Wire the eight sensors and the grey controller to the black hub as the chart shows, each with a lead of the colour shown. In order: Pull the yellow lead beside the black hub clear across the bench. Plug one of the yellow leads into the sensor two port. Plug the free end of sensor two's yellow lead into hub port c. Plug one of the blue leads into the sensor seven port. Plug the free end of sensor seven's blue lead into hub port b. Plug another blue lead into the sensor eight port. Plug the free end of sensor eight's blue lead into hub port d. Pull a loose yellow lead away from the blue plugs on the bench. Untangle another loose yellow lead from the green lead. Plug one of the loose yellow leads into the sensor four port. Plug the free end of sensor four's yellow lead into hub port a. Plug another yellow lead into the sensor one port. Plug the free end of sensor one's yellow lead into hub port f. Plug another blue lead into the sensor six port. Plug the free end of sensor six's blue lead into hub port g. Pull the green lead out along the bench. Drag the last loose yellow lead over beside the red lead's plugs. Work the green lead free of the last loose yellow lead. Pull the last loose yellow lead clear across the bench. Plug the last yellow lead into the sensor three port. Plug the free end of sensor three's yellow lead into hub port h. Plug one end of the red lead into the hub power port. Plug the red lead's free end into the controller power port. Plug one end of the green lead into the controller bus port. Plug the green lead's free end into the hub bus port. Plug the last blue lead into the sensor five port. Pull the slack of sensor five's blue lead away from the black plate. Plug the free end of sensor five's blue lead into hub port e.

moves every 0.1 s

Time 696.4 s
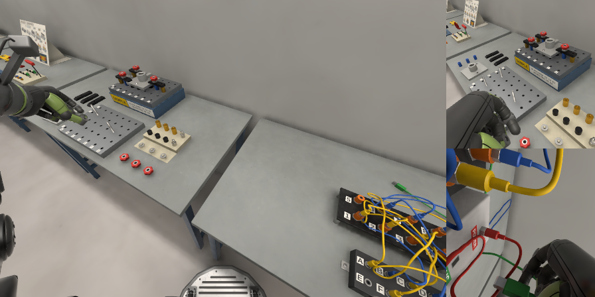C548 R685618259579541454550500587005t518533606i519559608m506545563r489543556l478542551e601596193 L407568344536588530564500423011t517471606i517434607m507456574r490460566l479461559e382588273 E500548

R499515501
R499504501
R500500500
hold
R500501500
R499511501
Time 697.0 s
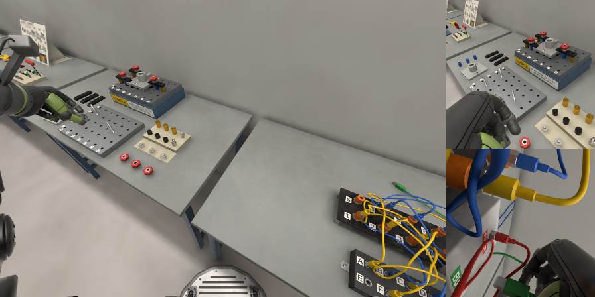C548 R685622259579541454550500587005t518533606i519559608m506545563r489543556l478542551e600597193 L407568344536588530564500423011t517471606i517434607m507456574r490460566l479461559e382588272 E500548

R499521502
R499520502t500507497i501491496
R499513501
R499506501t501509496i502490495
R500502500t501511495i502488494
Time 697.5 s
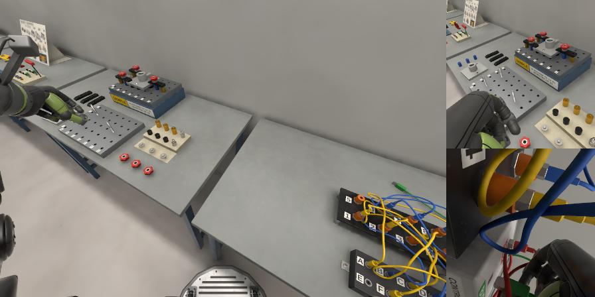C548 R685629260579541454550500587005t518533607i518559609m506545563r489543556l478542551e598601195 L407568344536588530564500423011t517471606i517434607m507456574r490460566l479461559e382588272 E500548

Rt501512494i502487493
Rt501514493i503485492
Rt502516491i504484490
R500500500i504483489
R500502499t501513493i503486492
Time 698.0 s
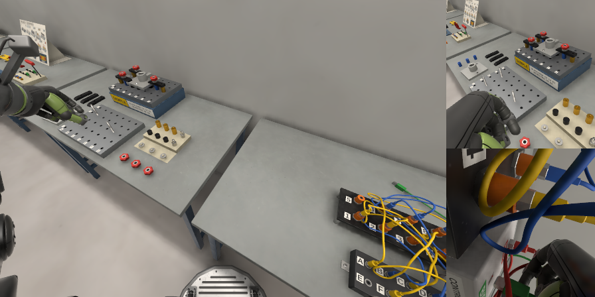C548 R685629259579541454550500587005t518533607i518559609m506545563r489543556l478542551e598601195 L407568343536588530564500423011t517471606i517434607m507456574r490460566l479461559e382588272 E500548

R501503499t501509496i502490495l500500499
R501503500t501508496i502491495
R500504501
R500505500
R500504500l501500501
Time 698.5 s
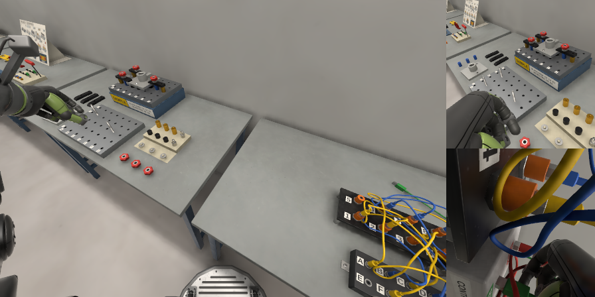C548 R685632259579541454550500587005t518533607i518559609m506545563r489544556l478542550e597602196 L407568343536588530564500423011t517471606i517434607m507456574r490460566l479461559e382588272 E500548

R500502500500500500500t501509495i502489494
Rt501511494i502488493
Rt501513493i502486492
Rt501514492i503485491
R500502499t501515492i501484490
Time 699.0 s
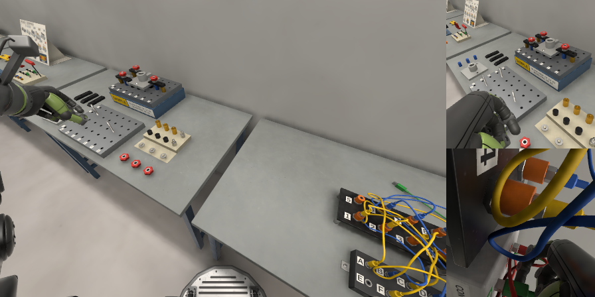C548 R685632260579541455550499587004t517533606i522559609m506545563r489544556l478542551e597603196 L407568343536588530564500423011t517471606i517434607m507456574r490460566l479461559e382588272 E500548

Rt502516492i498483489
hold
Rt503516491
hold
Rt503521488i505479486
